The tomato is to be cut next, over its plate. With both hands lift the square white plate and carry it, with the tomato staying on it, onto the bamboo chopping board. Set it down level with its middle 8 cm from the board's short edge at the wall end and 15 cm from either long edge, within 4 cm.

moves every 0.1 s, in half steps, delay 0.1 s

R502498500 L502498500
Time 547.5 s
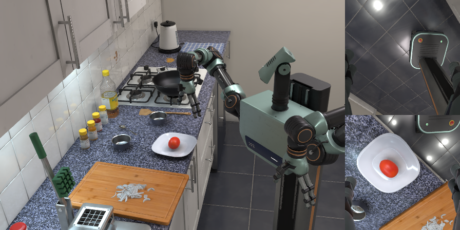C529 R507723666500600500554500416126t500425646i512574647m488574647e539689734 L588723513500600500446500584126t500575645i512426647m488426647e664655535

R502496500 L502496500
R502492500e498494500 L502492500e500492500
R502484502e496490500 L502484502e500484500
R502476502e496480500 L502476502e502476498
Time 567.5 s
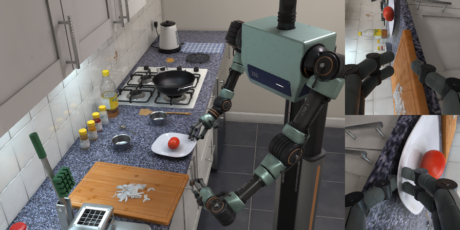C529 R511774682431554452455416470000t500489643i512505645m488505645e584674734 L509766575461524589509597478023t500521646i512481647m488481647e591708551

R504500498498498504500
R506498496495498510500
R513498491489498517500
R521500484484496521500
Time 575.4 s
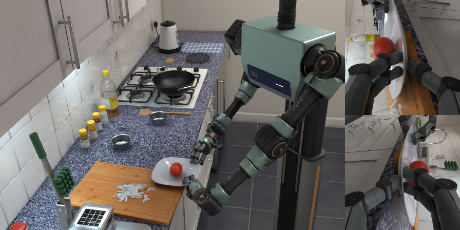C529 R511770625449522417482403485000t500491642i512505646m488505645e591702704 L502769587467531589511595471002t500513645i512494646m488495646e578699552

Lt500472484
R502496500 L502496498
R500488498502498502500 L500490496
R498478496504498504500 L498480494500500502500
R489466493504498504500t500521489i500476485m500480489 L491468491500500504500
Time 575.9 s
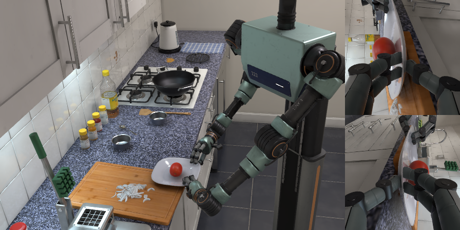C529 R511769625449522417483403485000t500490642i512506646m488505645e591702704 L502769587467531589511595471000t500511644i512495646m488495645e579700553

R485458491506496504500 L485462489502500504500
R483460489 L485464489502498504500
R487470491502496502500 L489472491
R496484494m500482490 L496484494
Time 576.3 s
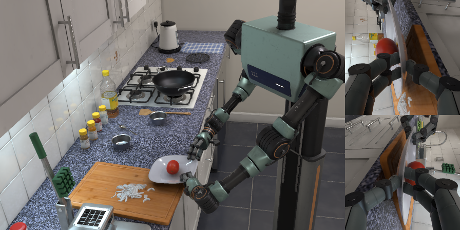C529 R508762623450524417485403481000t500490643i512506646m488503645e590700707 L499763585467530589510596472000t500511644i512494646m488496645e581702555

R500490498 L500492498i500524486m500520489
R504496500500500502500
R504496500
R502496500 L502496498500500504500
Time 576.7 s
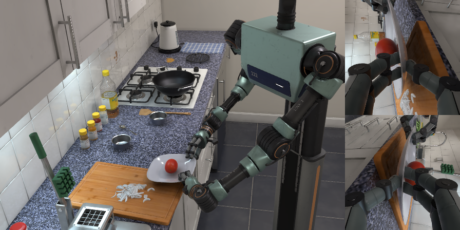C529 R507761623451525416485403480000t500490643i512506646m488503645e589700708 L498761584466529589510596472000t500511644i512494646m488496645e581702555

R489488493502496506500 L493488493498498506500
R475478484505492510500 L481476483497496508500
R454466476505488512500 L468466472495492508500
R439458469505486512500 L457458465495490510500
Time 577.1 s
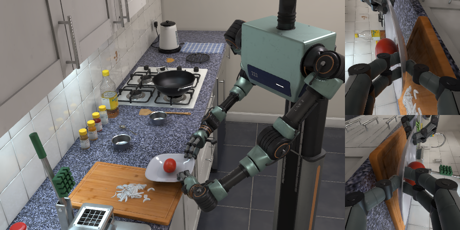C529 R504759621452524416488403479000t500490643i512506646m488503645e587701708 L496759582464529589507596471000t500511644i512494646m488497646e581702554

R429454464505484510500 L451454460495486508500
R425456460503482508500 L448456456496484506500
R420462456500482504500t500522488i500474484m500484491 L450462454496480502500
R418466454500480502500 L448468452496478502500
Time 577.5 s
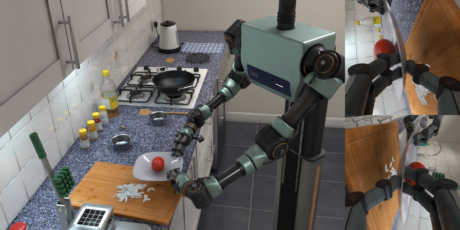C529 R489750614460524411497403476000t500490643i512507646m488503645e573705707 L485751574455530584506595469000t500511644i512494646m488497645e579700552

R418472452500480504500 L450474452498476502500
R415476447500478504500 L450476448498474502500
R421484446500480502500 L456484447496474500500
R430488449500480502500 L462490453496476500500
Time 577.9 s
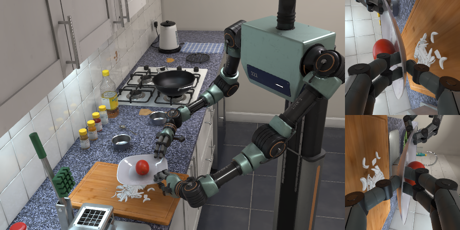C529 R471745603473523406502403476000t500490643i512507646m488503645e553710697 L473745563441531575511594469000t500511645i512494646m488497645e575696548

R444492458500484502500 L471492462498480500500
R461492469500488502500 L482494471498484500500
R483496483 L493494485
hold
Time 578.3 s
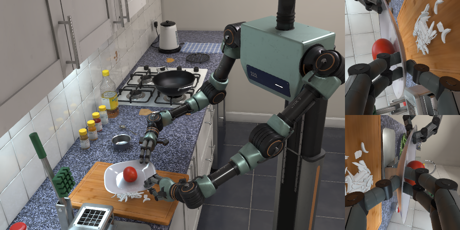C529 R458744594484522404504403477000t500490643i512507646m488503645e538711683 L465745555431533565516594470000t500511645i512494646m488497645e573693546

hold
hold
hold
hold
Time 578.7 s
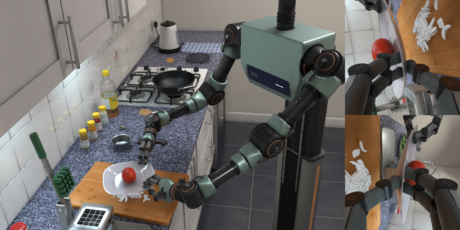C529 R457744593485522404505403477000t500490643i512507646m488503645e537711682 L465744554431533564516594470000t500511645i512494646m488497645e573693545

hold
L506494500
hold
hold
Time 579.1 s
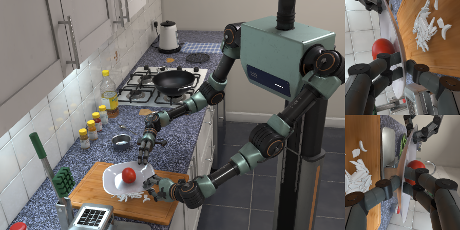C529 R457744593485522404505403477000t500490643i512507646m488503645e537711682 L465744554431533564516594470000t500511645i512494646m488497645e573693545

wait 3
R504494500
Re496506500 Le502510502
R504494502e496512504 Le504520504
Re496516504 Le506524506
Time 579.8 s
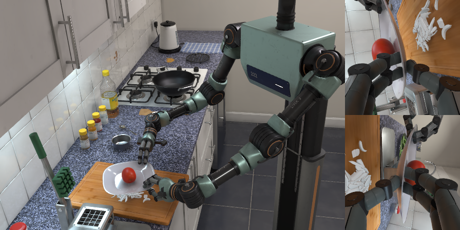C529 R457744593485522404505403477000t500490643i512507646m488503645e537711682 L465744554431533564516594470000t500511645i512494646m488497645e574694546

Re496516504 Le504526506
Re496520506 L504494500e506530506
Re497522508 Le506532506
Re497524508 Le504534506
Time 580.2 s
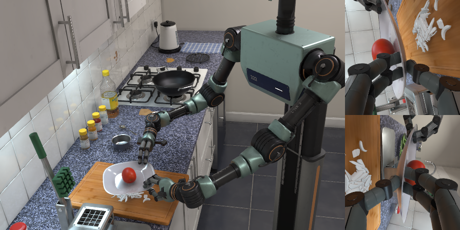C529 R457744593485522404505403477000t500490643i512507646m488503645e537715684 L465744554431533564516594470000t500511645i512494646m488497645e575700548

Rm500485492e495528510 Le505538508
Re495530510 Le504540506
Re493532511 Li500525485m500518489e502542506
Re493534513 Le502542506
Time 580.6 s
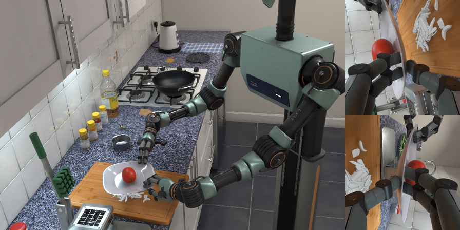C529 R457744593485522404505403477000t500490643i512507646m488503646e537721686 L465744554431533564516594469000t500511645i512494646m488497645e577709549

Re491534513 Le500542504
Re491534511 Le498542504
Re489534511 Le498542502
Re489534511 Le496542502
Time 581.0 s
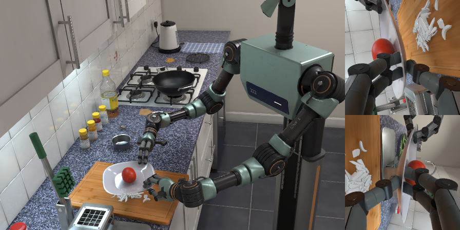C529 R457744593485522404505403477000t500490643i512507646m488503646e536728689 L465744554431533564516594469000t500511645i512494646m488497645e578718551

Re487534511 Le496540502
Re487532511 Le494538500
Re487532509 Le494536500
Re487530509 Le494536498
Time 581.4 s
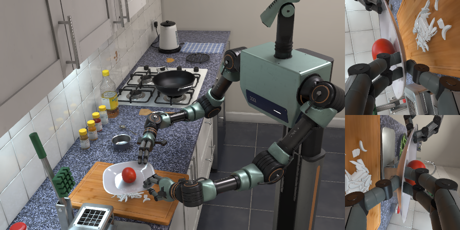C529 R457744593485522404505403477000t500490643i512507646m488503646e534735692 L465744554431533564517594469000t500511645i512494646m488497645e578727552

Re485530509 Le492536499
Re485532509 Le492536499
Re483532509 Le492536499
Re483532507 Le490534497
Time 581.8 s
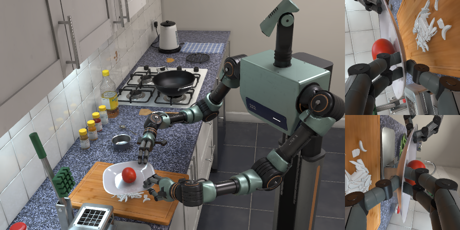C529 R457744593485522404505403477000t500490643i512507646m488503646e531742695 L465744554431533564516594470000t500511645i512494646m488497645e577735552

Re483530507 Le490534497
Re482530505 Le490532497
Re482528505 Le490532497
Re482528505 Le490530495
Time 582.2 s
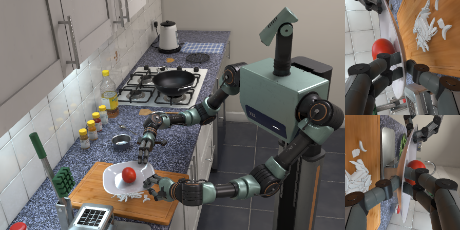C529 R457744593485522404505403477000t500490643i512507646m488503646e528748697 L465744554431533564516594469000t500511645i512494646m488497645e575743552

Re482528503 Le490528495
Re482526503 L504498500e490528495
Re486522501 Le490522495
R504496500500498504500t500523487i500473483e488518501 Le492516495
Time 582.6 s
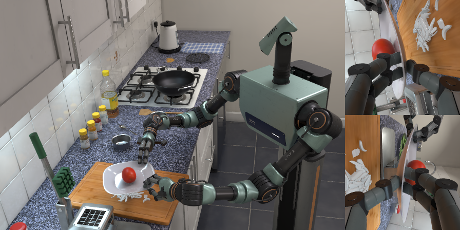C529 R457744593485522404505403477000t500490643i512507646m488503646e524753699 L465744554431533564516594470000t500511645i512494646m488497645e573750552

Re490516499 Le494512494
R504498502e492514499 Le494512496
Re494512498 L504498500
hold
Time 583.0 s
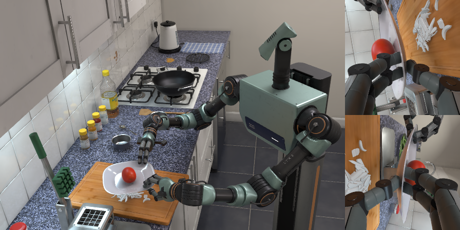C529 R457744593485522404506403477000t500490643i512507646m488503646e522756700 L465744554431533564516594470000t500511645i512494646m488497645e572753552

hold
hold
R506498500
hold
